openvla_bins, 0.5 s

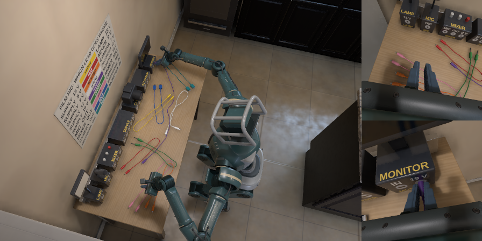R -167 -416 2007, -69 13 71, 30 -85 44, 11. L -192 336 1448, -61 22 76, 25 -86 44, 12. Base. Camera 2429, 2 -45 -89

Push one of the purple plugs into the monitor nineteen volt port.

142 127 112 128 129 127 58 126 114 144 129 126 129 125 128 128 128
